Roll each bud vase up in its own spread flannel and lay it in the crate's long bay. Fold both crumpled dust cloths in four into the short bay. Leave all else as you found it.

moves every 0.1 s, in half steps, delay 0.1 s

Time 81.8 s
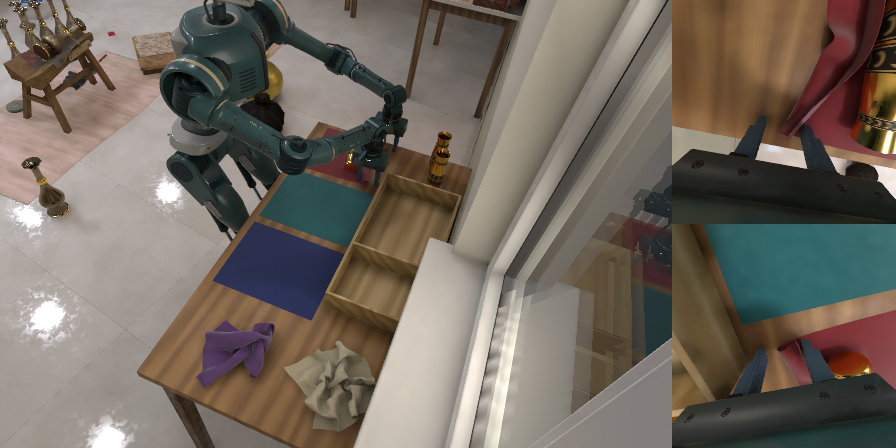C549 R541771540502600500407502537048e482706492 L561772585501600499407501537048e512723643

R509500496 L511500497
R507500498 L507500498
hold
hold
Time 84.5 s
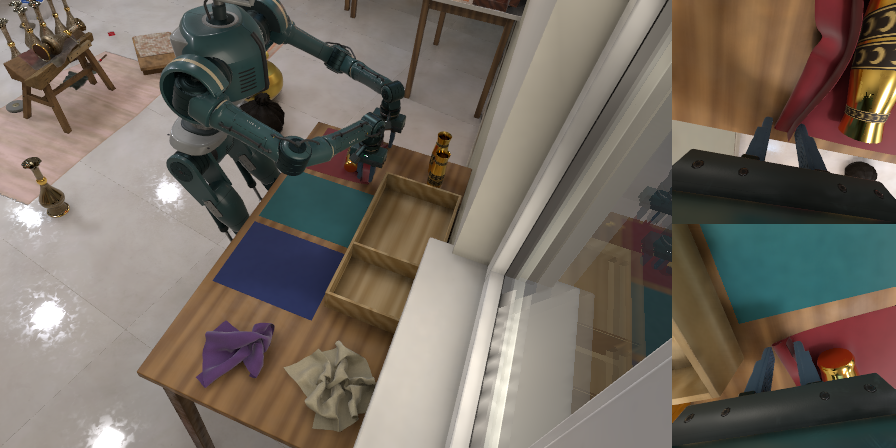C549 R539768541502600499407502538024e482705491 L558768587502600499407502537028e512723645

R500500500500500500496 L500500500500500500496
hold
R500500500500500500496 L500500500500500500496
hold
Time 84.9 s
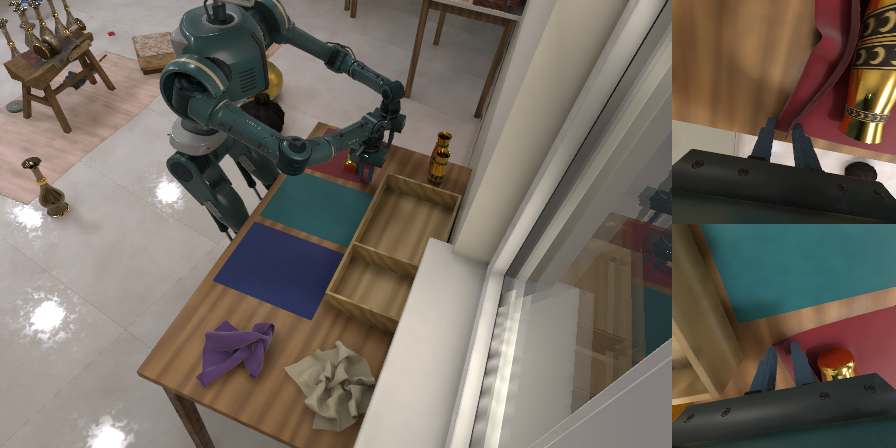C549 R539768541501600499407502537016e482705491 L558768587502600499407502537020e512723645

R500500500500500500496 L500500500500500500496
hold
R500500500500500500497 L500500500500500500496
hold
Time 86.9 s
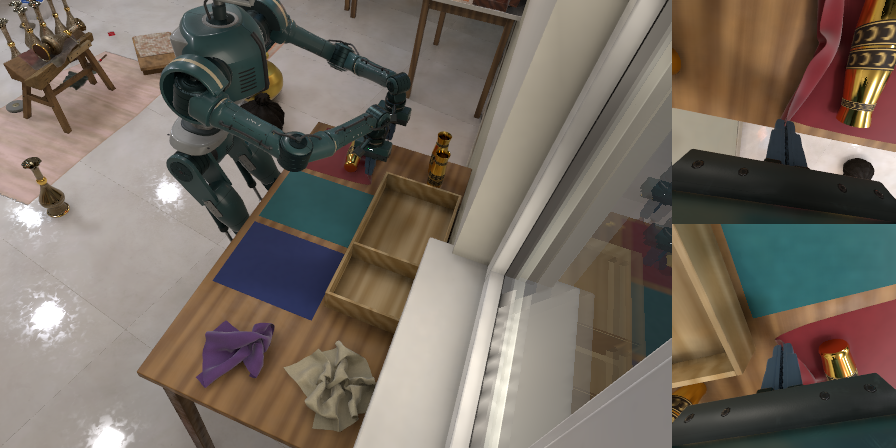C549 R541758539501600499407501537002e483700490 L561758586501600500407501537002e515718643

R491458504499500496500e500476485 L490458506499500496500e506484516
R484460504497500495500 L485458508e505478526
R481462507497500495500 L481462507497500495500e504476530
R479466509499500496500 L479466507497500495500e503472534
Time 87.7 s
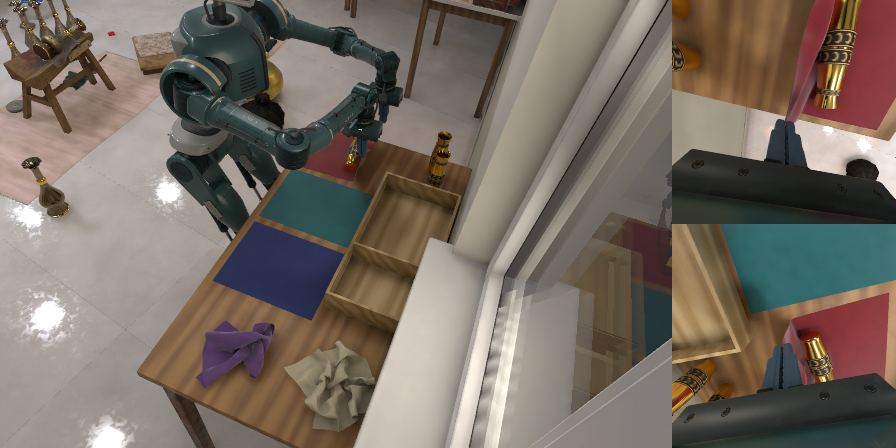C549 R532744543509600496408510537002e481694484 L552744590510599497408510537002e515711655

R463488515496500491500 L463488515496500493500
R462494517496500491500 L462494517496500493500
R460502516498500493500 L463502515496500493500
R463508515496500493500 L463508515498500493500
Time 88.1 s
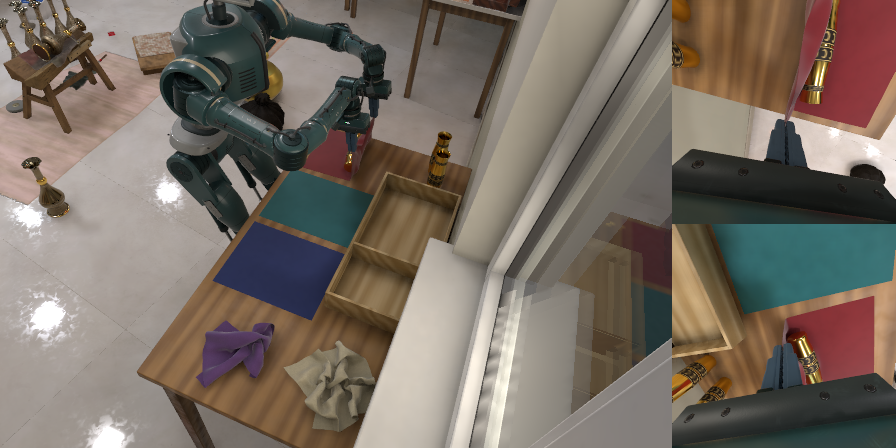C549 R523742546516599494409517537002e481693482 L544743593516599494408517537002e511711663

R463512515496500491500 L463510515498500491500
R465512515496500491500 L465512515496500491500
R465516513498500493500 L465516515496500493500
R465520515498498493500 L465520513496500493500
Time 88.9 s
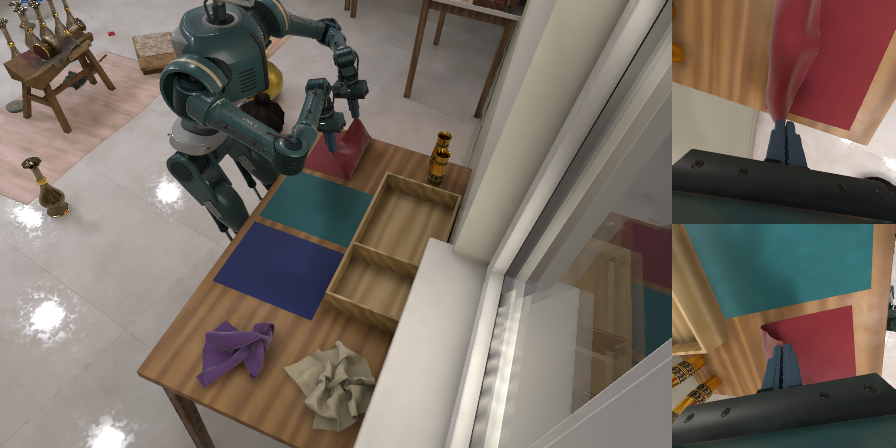C549 R509750552528595489411530536002e480699484 L529750599527596489411529536002e501714676

R479522509499500496500 L479522509499500496500
R483518508 L482520505499500496500
R486516507499500498500 L486518505499500498500
R486518505499500498500 L488516507499500498500
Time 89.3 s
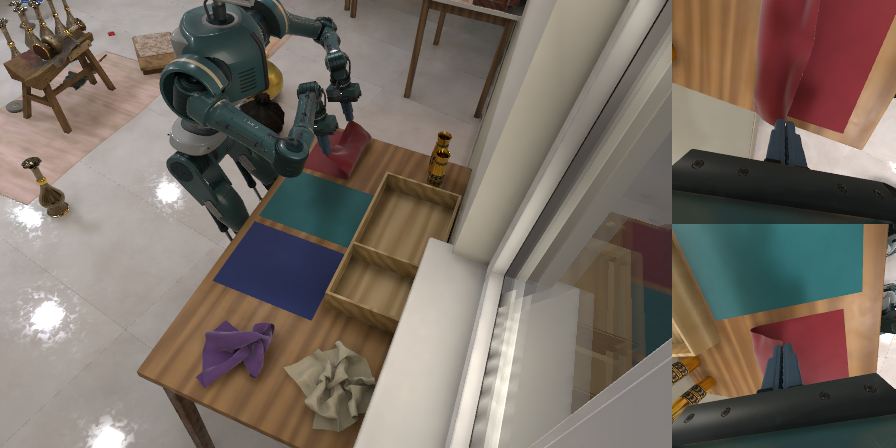C549 R505754554530595488412532536002e480702485 L525755600530595488412532535002e497714679

R488518505 L488516507499500498500
R491514504499500498500e503502505 L489514503499500498500
R493510502 L493510502
R496506501 L495508503
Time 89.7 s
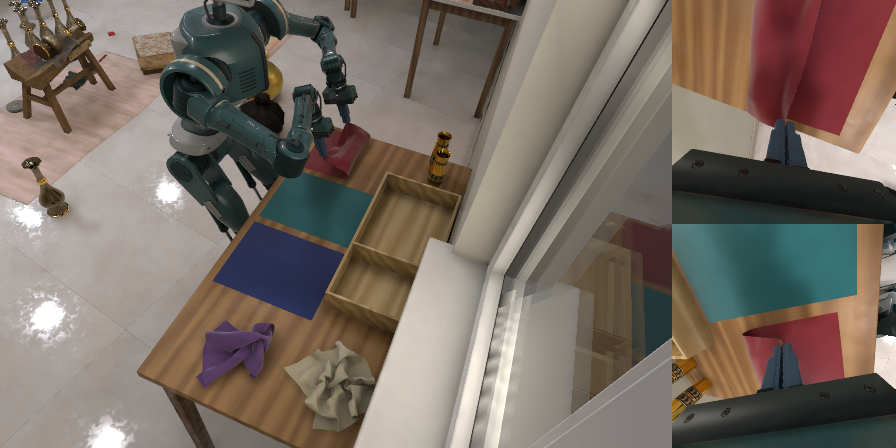C549 R503758554531594487413534535002e480703486 L523758601531594488413534535002e495715681

R498502501
hold
hold
hold
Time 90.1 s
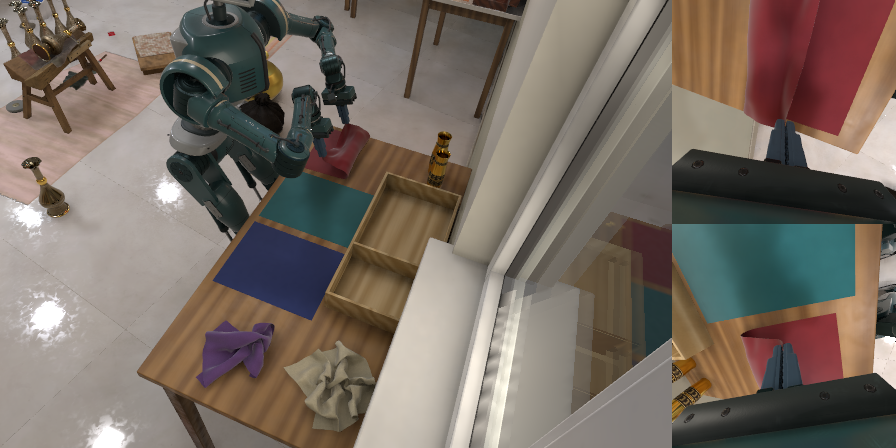C549 R502758554531594487413534535002e480703486 L522758601531594488413533535002e495715681

hold
hold
R500504500 L501504498
R502508499 L502508499
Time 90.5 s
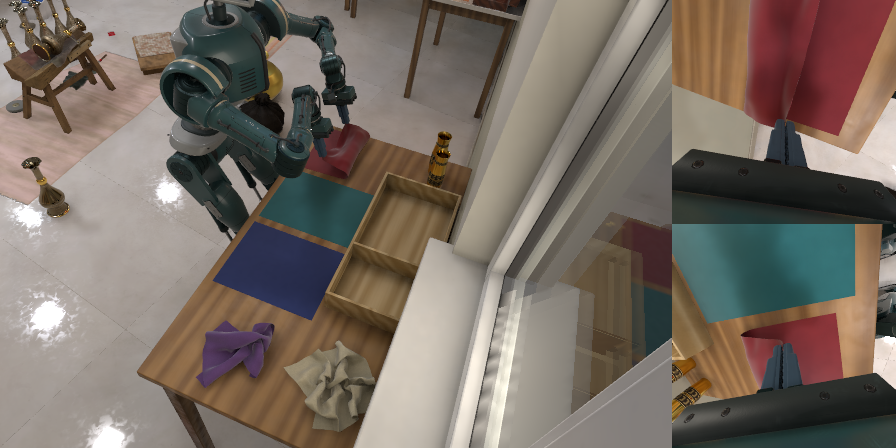C549 R502758554531594487413534535002e480703486 L523758601531594488413534535002e495715681

R505516497 L504514499
R505522497499500498500 L507520498499500498500
R505524495 L507524498
R507522496 L507526498
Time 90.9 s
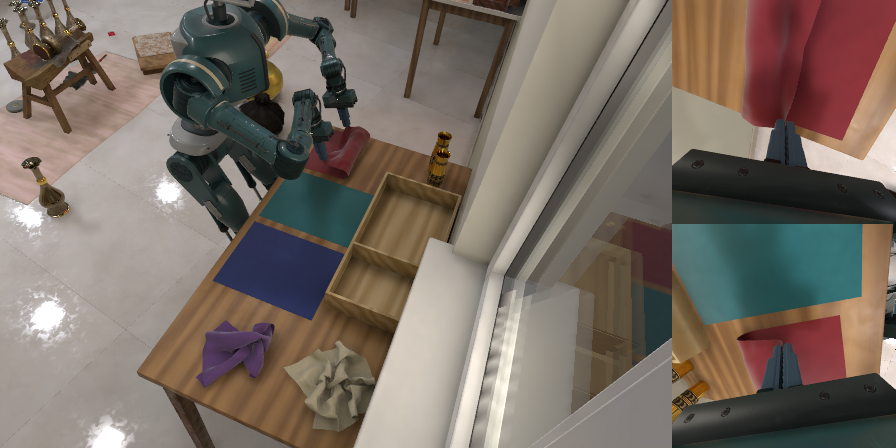C549 R504762554532594487413535535002e480705486 L524762601532594487413535535002e494716681

R512524495 L510524494
R514524495 L512522493
R514522495 L514522493
R512518495 L514520495
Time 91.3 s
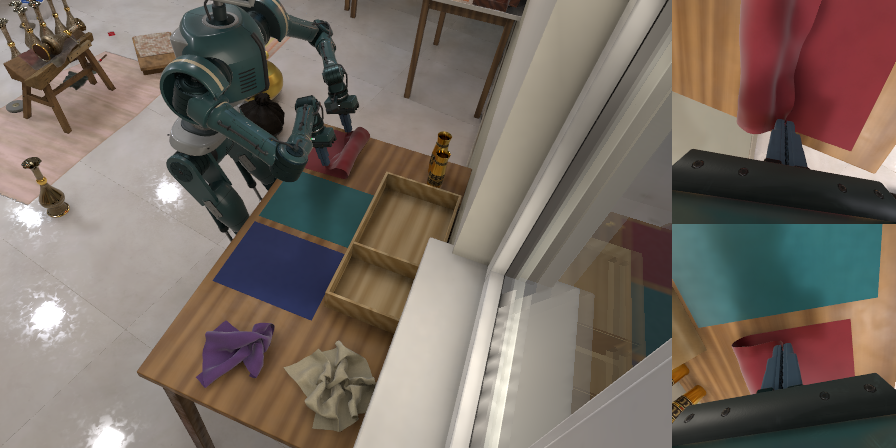C549 R506767553532594487413535535002e479707486 L526767600532594487413535535002e494719680

R510514494 L509514496
R507508498 L505508497
R502504499 L502504499
hold
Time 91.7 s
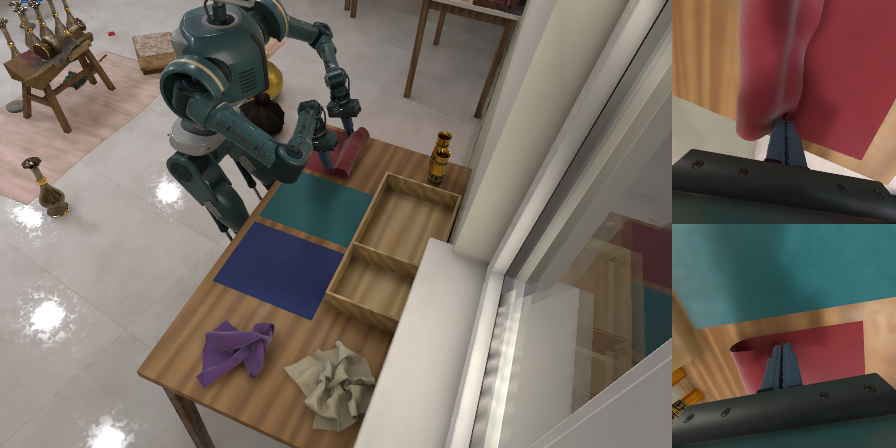C549 R508769552532594487413535535002e479707485 L528770599532594487413535535002e494720679

hold
hold
R500500500500500500514 L500500500500500500514
hold
hold
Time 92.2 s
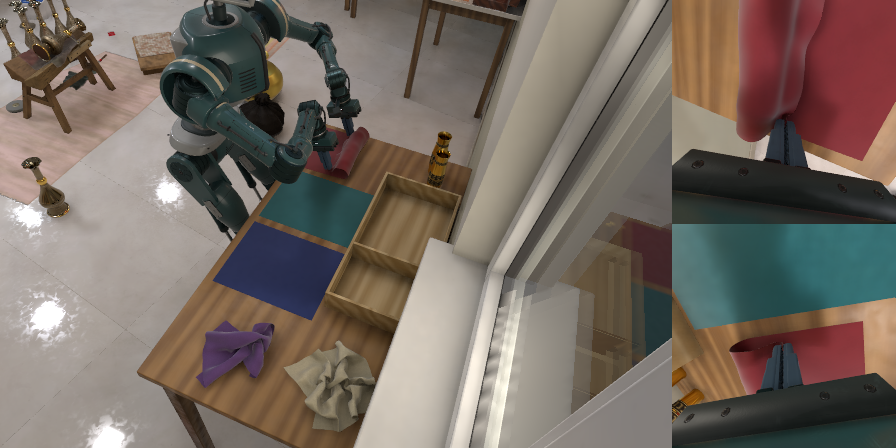C549 R508769552532594487413535535011e478707485 L528770599532594487413535535012e494720679

hold
R500498500 L500498500
R498494501 L498494501
R495488503 L495488503
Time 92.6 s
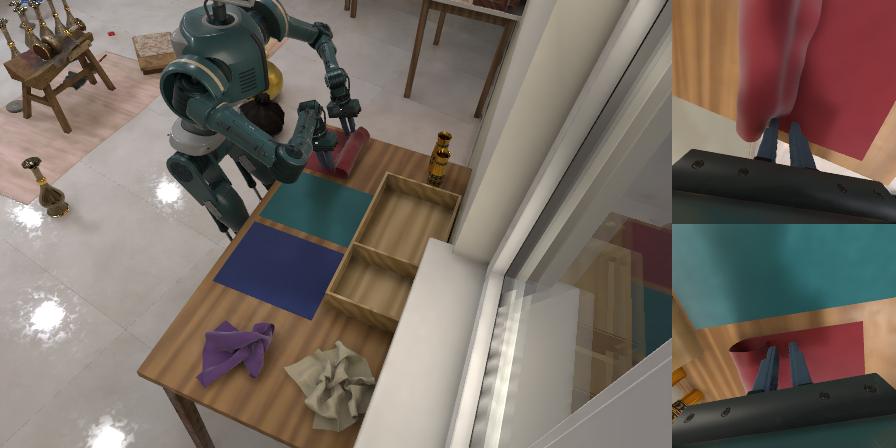C549 R507769552532594487413535535016e479707485 L528769599532594487413535535016e494720679

R491482504 L491482504
R488476505501500502500 L488476505501500502500
R488470505502500507500 L488470505502500507500
R491464504505500512500 L493464504505500512500
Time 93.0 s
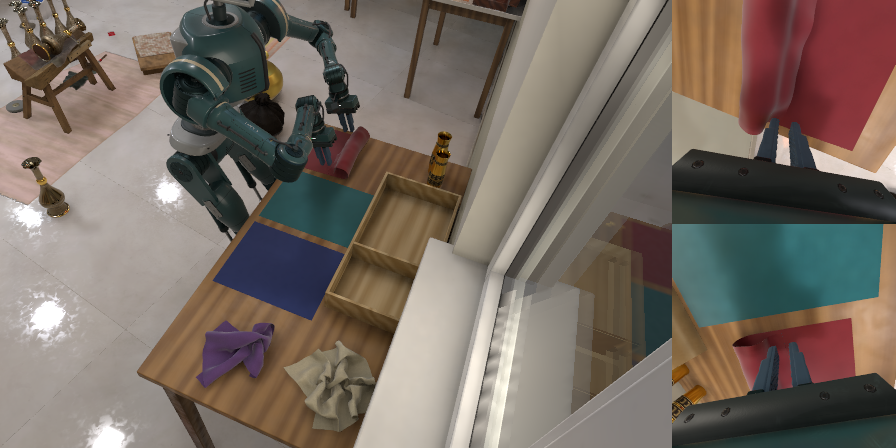C549 R505764553530595488412533535016e479706485 L525764600530595488412533535016e494718680

R493458502507500519500 L495458505507500519500
R495458503509500521500 L495460503509500521500
R497468503508500517500 L496468501508500517500
R498480501504500509500 L496480501506500510500
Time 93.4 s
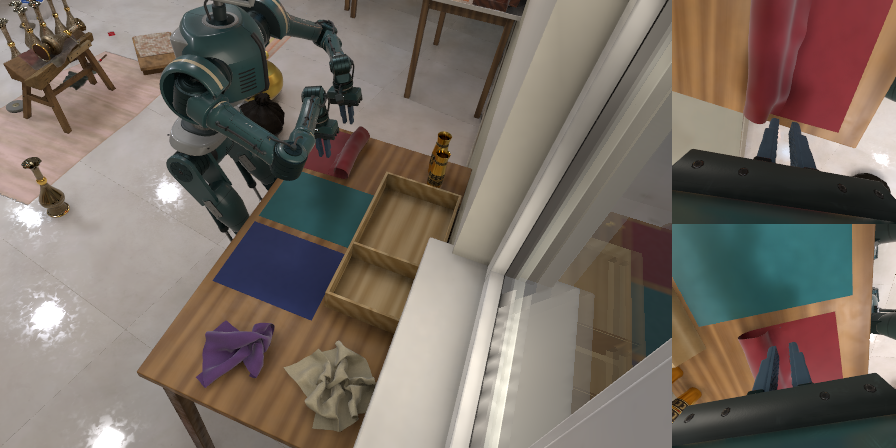C549 R504756554518598493409519536016e479702483 L524756601518598493409519536016e499716676

R498492499501500504500 L498492499501500504500
hold
hold
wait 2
R498498493 L502498494502504501525
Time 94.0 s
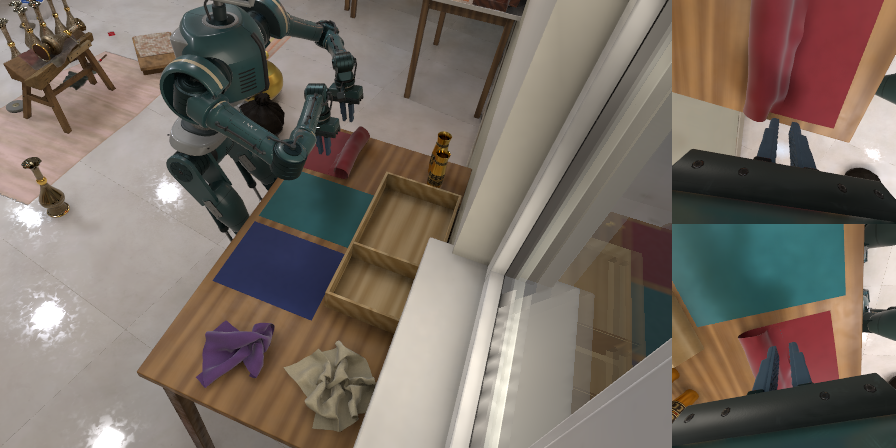C549 R504754554516599494409517537016e479702483 L524755601516599493408517536016e500716676

R492496483 L503496482502508501500
R486494469e484488467 L505494466502514501500
R479492457 L509492453504520501500
R473490445 L510488441506524502500
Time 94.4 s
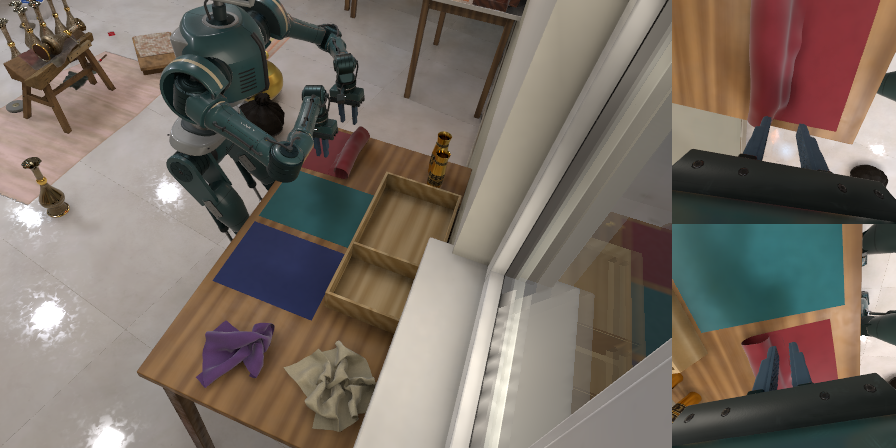C549 R501753548516598494409517536016e476700477 L525754594515599494412516546041e504718669

R470488436 L512486435506528502500
R468488433 L512486433505528504500
R468488435 L513488431505528504500e539484432
R468488435 L512492435506526502500e539470440
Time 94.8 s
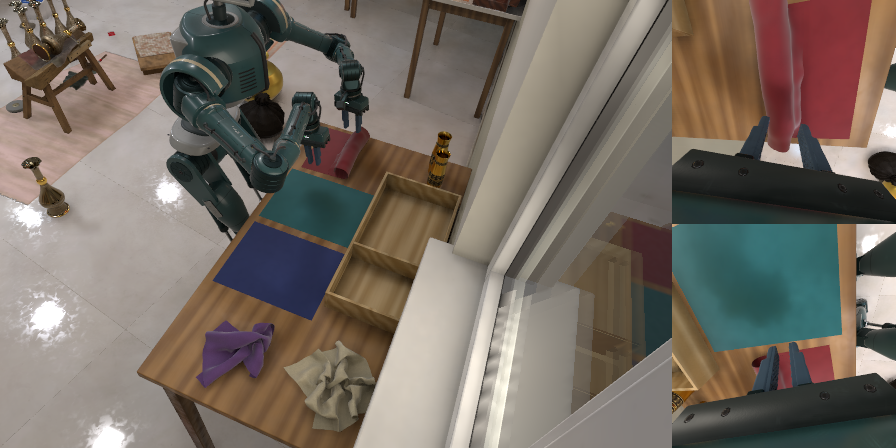C549 R494751534516598494409517536016e466698464 L528751580511599496423511563041e513717653

R470488436 L511496445504522501500e529478448
R468488435 L510504455502516501500e515494459
R468488435 L509512465500510500500
R468486435 L507518473
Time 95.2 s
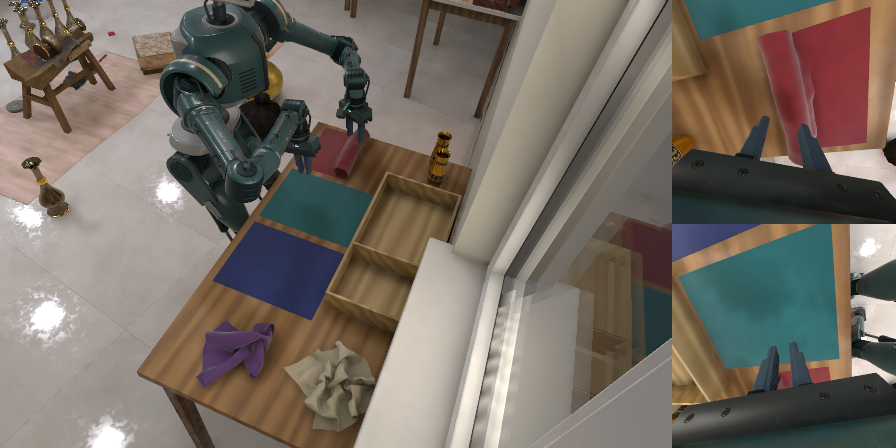C549 R487748520516598494409518536016e451694453 L530752570510599496432509573041e517715644

R468488435 L508520479
R471490440 L507520483
R476490450 L506518485
R483492464 L505512489
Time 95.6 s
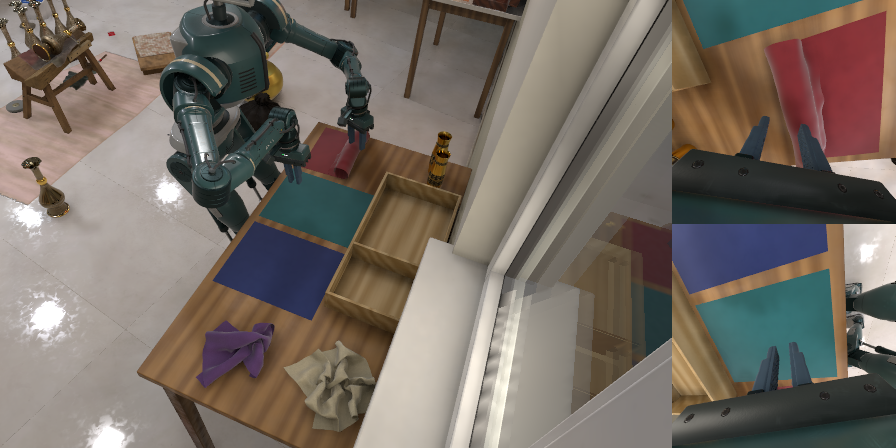C549 R481746507516598494409518536016e435691445 L532756566510599496432509573041e517716640

R490496477 L502508492
hold
R499500498
hold
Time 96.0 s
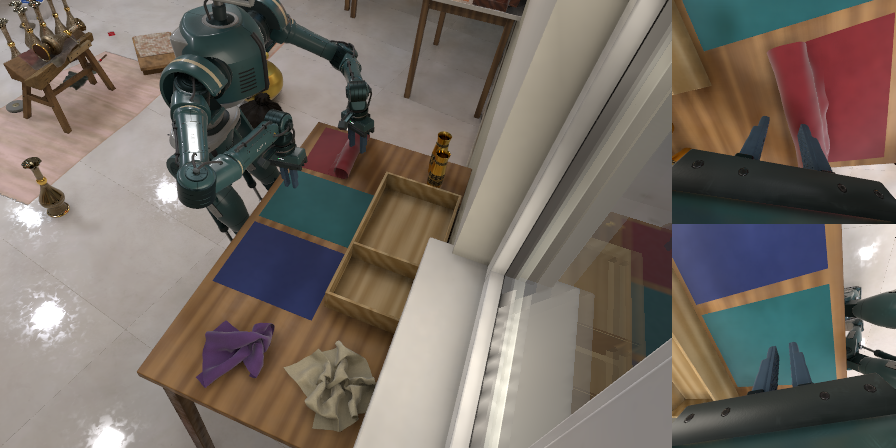C549 R480745504516598494409517536016e430690444 L532757565510599496432510573041e516717639

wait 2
L502504501
L502510501
L500510500
hold
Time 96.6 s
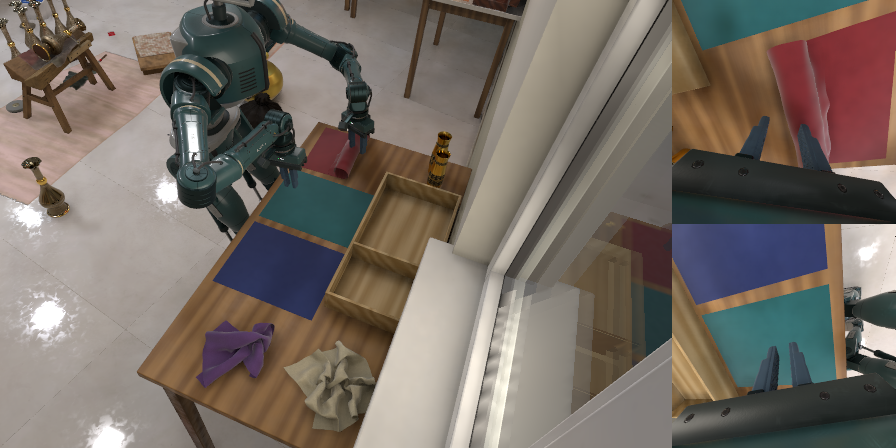C549 R480745504516598494409517536016e430690444 L532758565510599496432509573041e516717639

L500502500
L500504500
L500504500
L500504500
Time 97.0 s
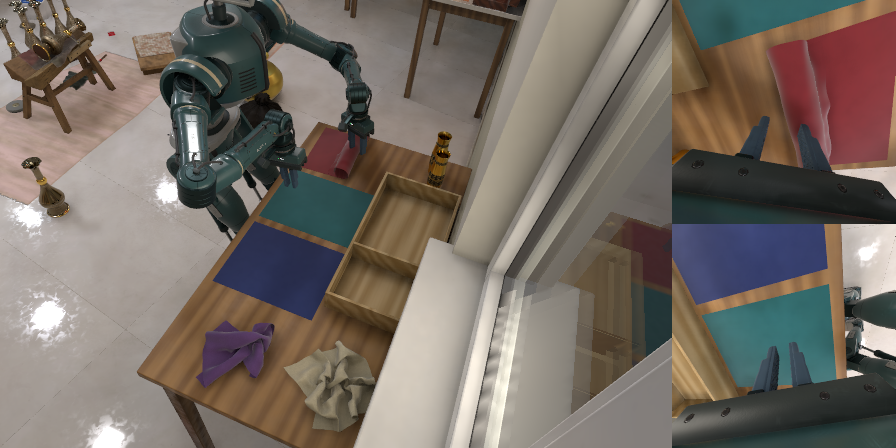C549 R480745504516598494409517536016e430690444 L532759565510599496432510573041e516718639

hold
L500504500
hold
L500502500
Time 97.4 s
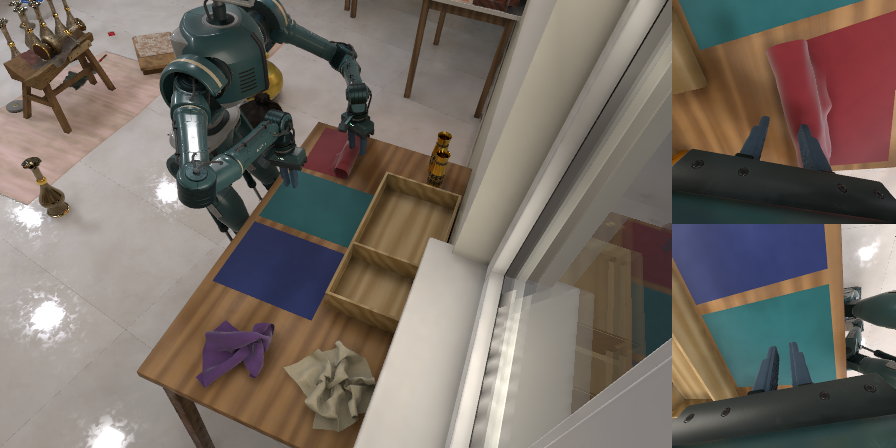C549 R480745504516598494409518536016e430690444 L532759565510599496432510573041e516718639

hold
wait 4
L495502503
L488504505
L486504505
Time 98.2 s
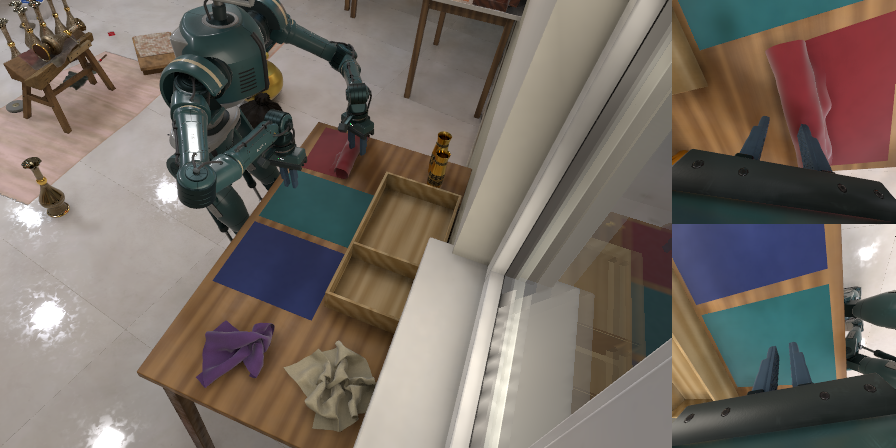C549 R480745504516598494409517536016e430690444 L532759565510599496432510573041e516718640

L486504505
L486506507
L486506507
L486506507
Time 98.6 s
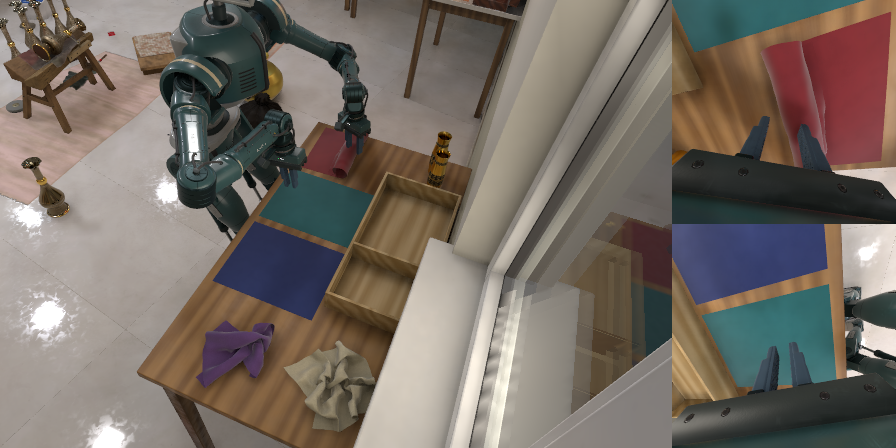C549 R480745504516598494409518536016e430690444 L529759566510599496432510573041e515719641

L486506507
L486506507
L488504507
L488504507
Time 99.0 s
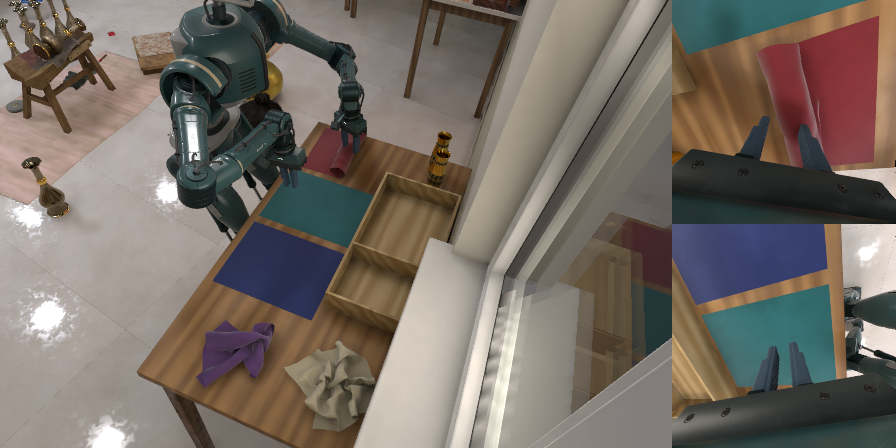C549 R480745504516598494409517536016e430690444 L526760567510599496432509573041e515719642

L488504507
L486506507
L486506507
L486506507
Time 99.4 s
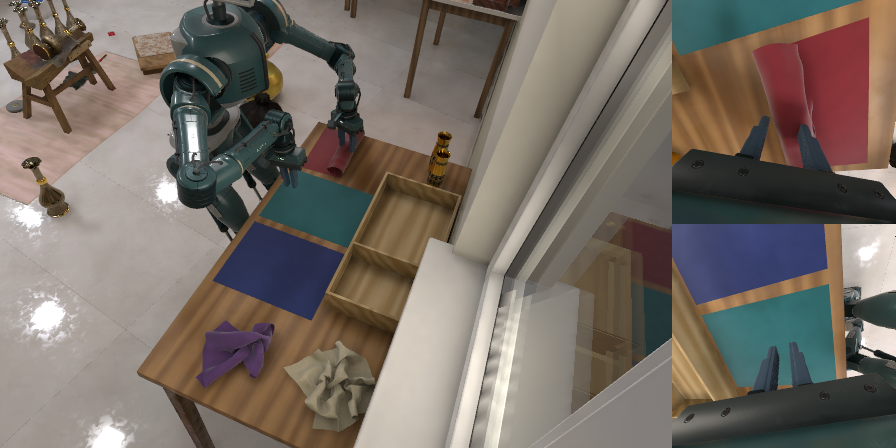C549 R480745504516598494409517536016e430690444 L523760569510599496432510573041e514720644

L488506505
L488506505
L488504505
L488502505
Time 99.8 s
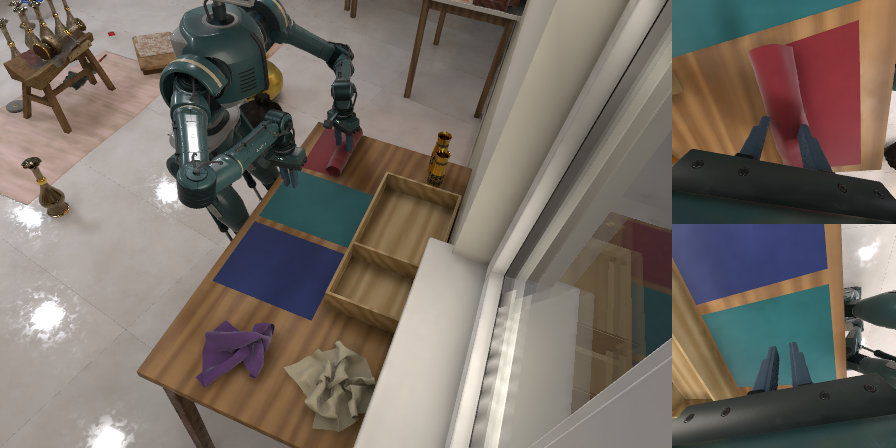C549 R480745504516598494409517536016e430690444 L520761570510599496432509573041e513721645

L488500505
L488500505
L486500505
L486502507
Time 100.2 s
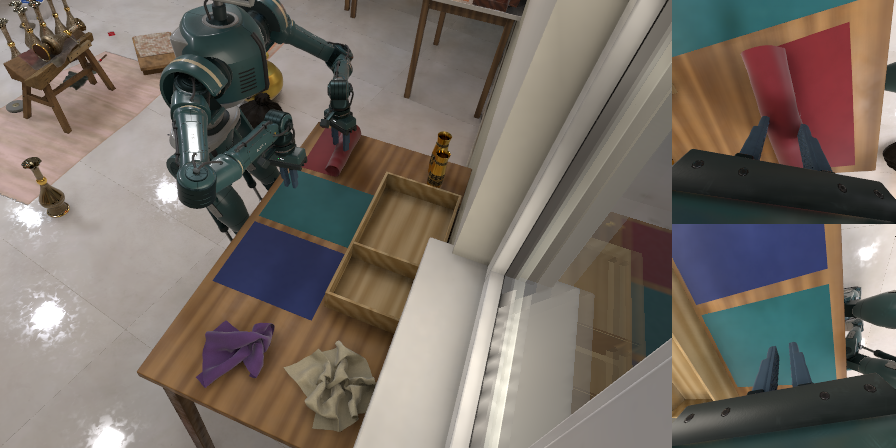C549 R480745504516598494409517536016e430690444 L518761571510599496432509573041e512722646

L488502505
L493502502
hold
hold
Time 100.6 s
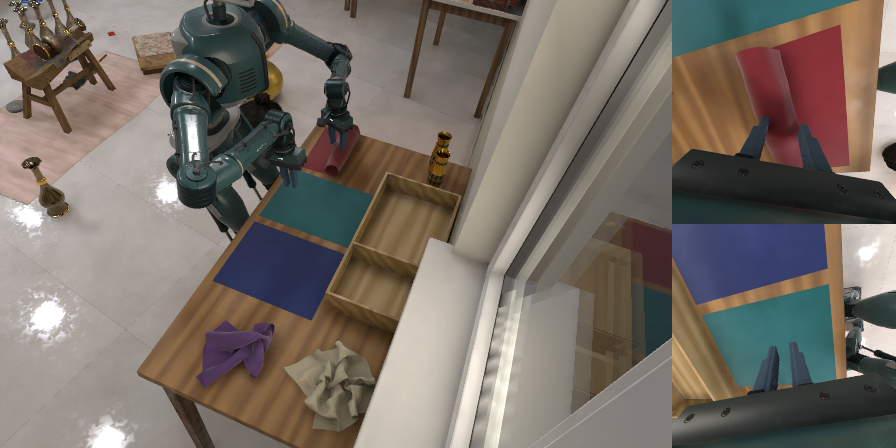C549 R480745504516598494409518536016e430690444 L516761572510599496432510573041e512722646

L498502501
L493502504
L488504505
L486504507
L486504507
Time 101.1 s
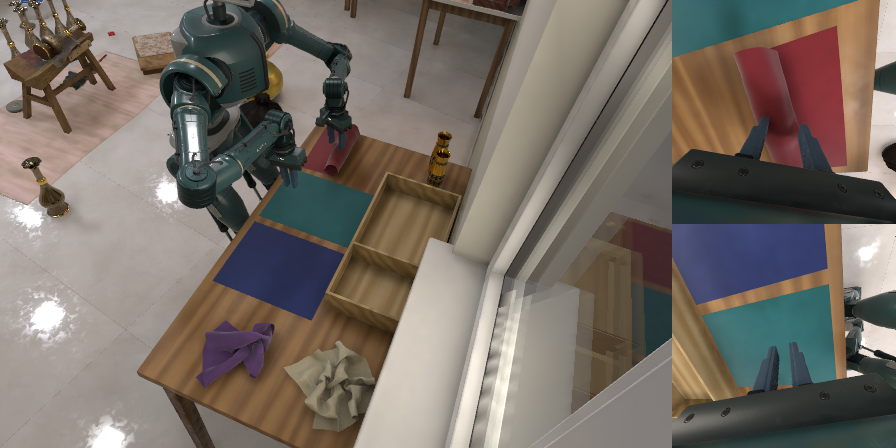C549 R480745504516598494409517536016e430690444 L514761572510599496432510573041e512722647

L488506507
L488506507
L488506507
L488504507
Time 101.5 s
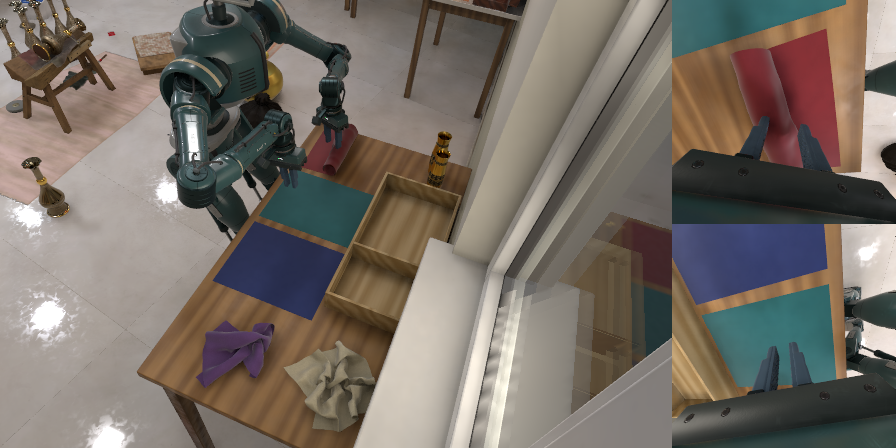C549 R480745504516598494409517536016e430690444 L511761573510599496432510573041e511723648

L486504507
L486506507
L486504507
L486504507
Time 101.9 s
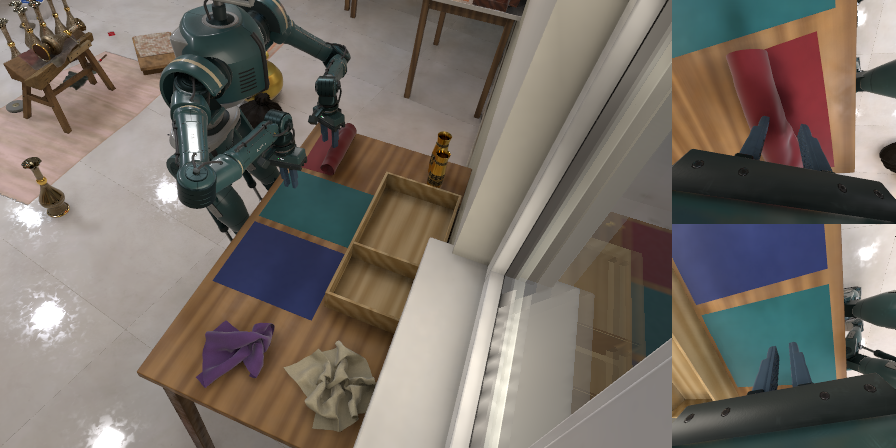C549 R480745504516598494409517536016e430690444 L508761574510599496432510573041e510724649

L486506507
L485506508
L485504508
L488504507
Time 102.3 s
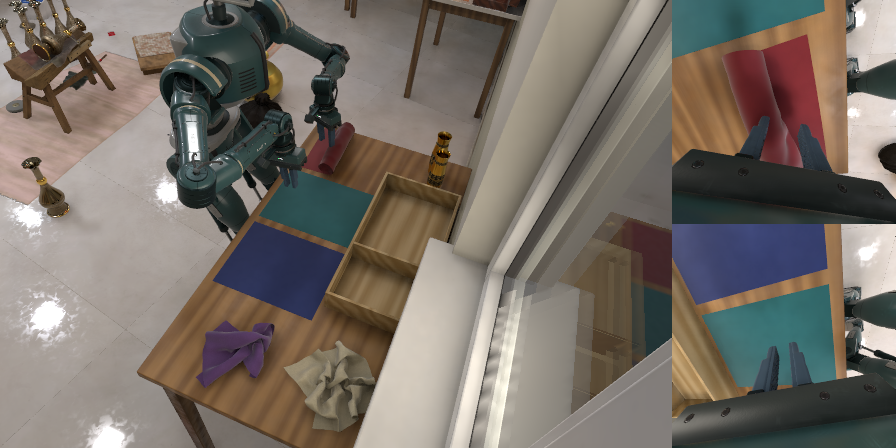C549 R480745504516598494409518536016e430690444 L505761576510599496432510573041e509725649

L488506505
L488504505
L488504507
L488504507
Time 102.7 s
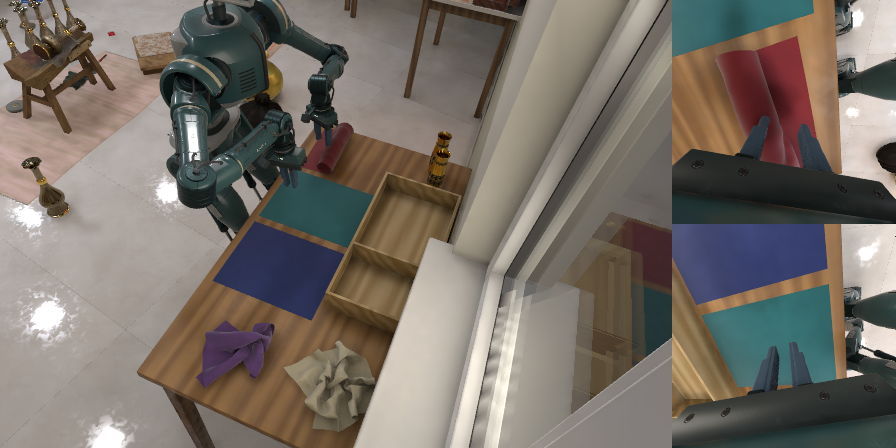C549 R480745504516598494409517536016e430690444 L502762577510599496432510573041e509725650

L486504505
L489504503
L493502502
hold
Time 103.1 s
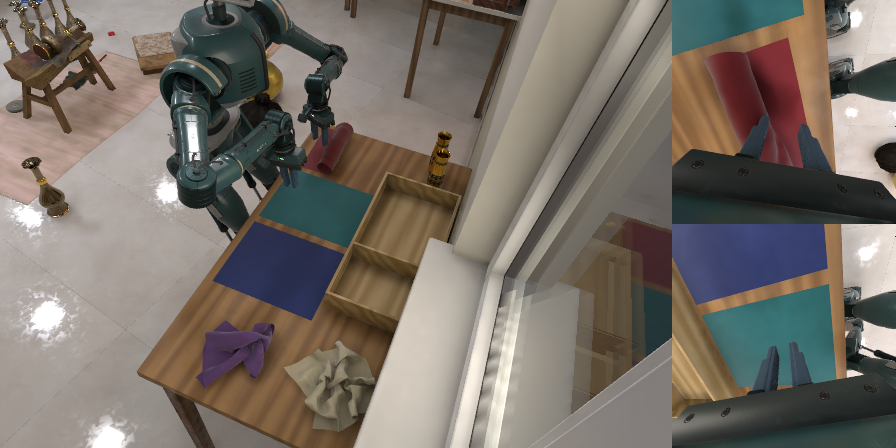C549 R480745504516598494409517536016e430690444 L500763578510599496432509573041e508726651

hold
L500498500
L500490500
L500482500
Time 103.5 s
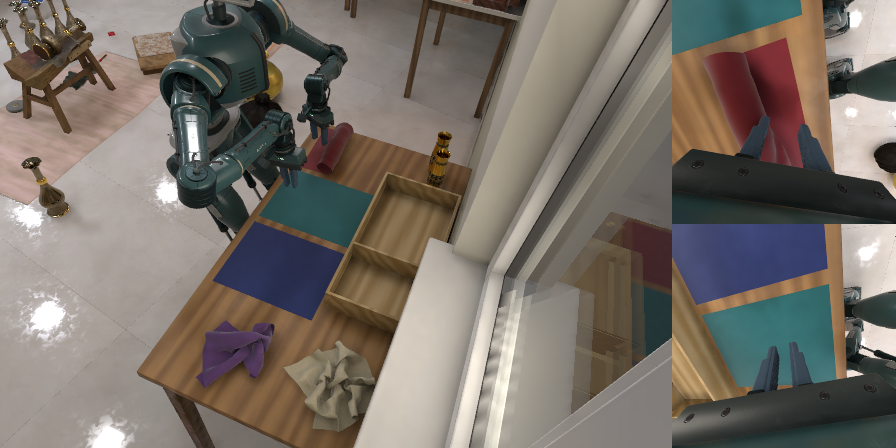C549 R480745504516598494409517536016e430690444 L500762578510599496432509573041e508726651

L507474498
L517470492e522474496
L530476488499500502500e526462495
L542484482e522468494
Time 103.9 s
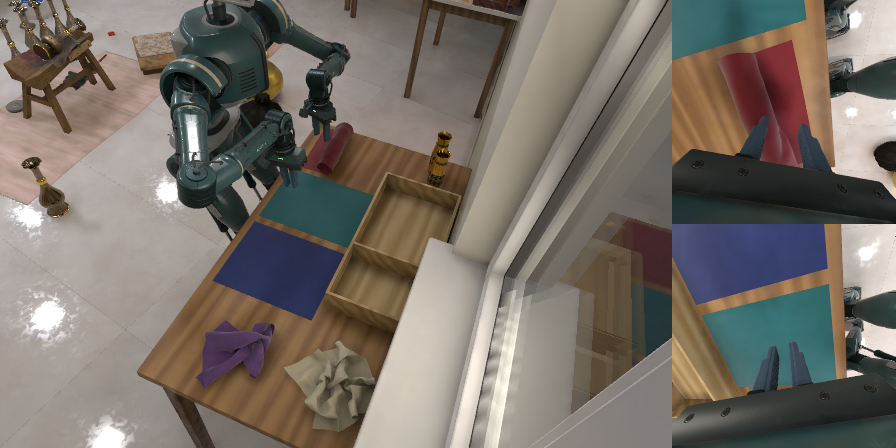C549 R480745504516598494409518536016e430690444 L503756577510599496432509573041e512721649

L546492482
L547496480
L547500480
L543504480
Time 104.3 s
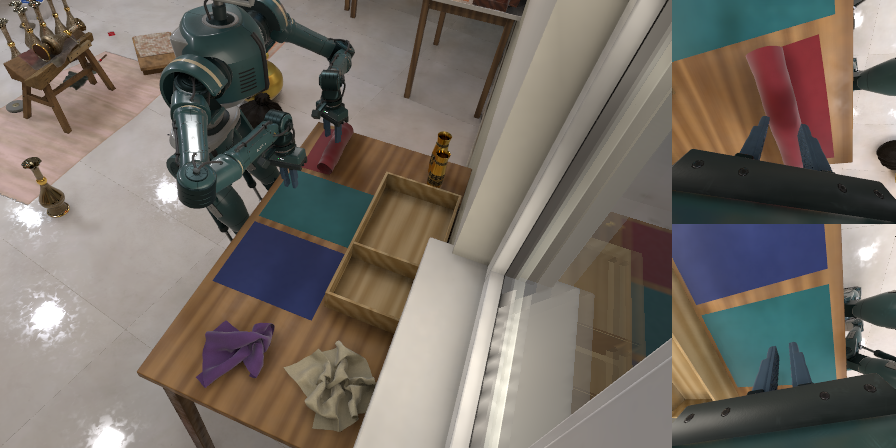C549 R480745504516598494409517536016e430690444 L512755573509600496432509573041e514718647

L533510486
L523516492
L512516495
L505512495
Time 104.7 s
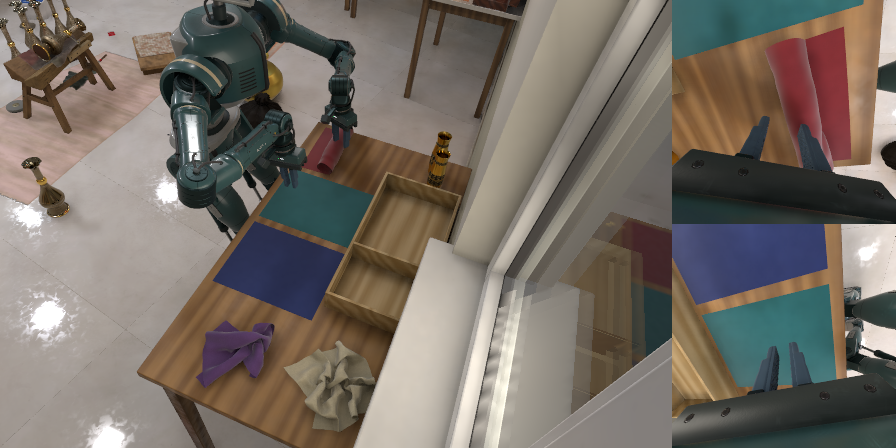C549 R480745504516598494409517536016e430690444 L519758570509600496432509573041e514718645

hold
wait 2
L501502502
L502504501
L500506500
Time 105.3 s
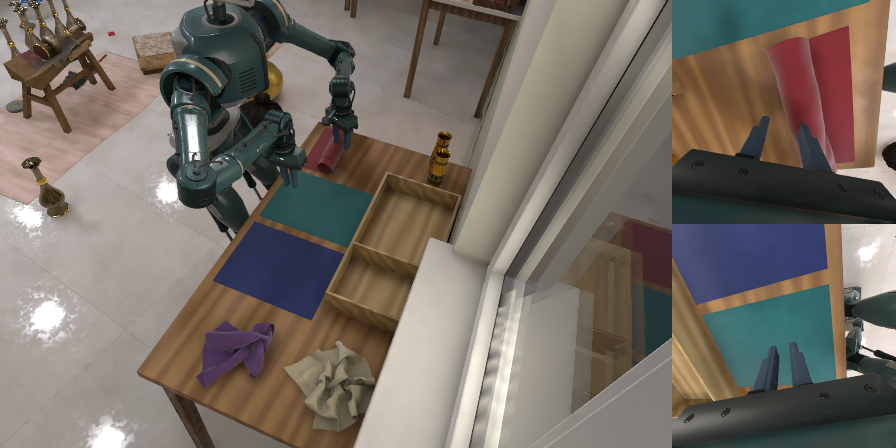C549 R480745504516598494409517536016e430690444 L519759570509600496432509573041e514719645

L498506499
L500504500
hold
L498502501
L491504504
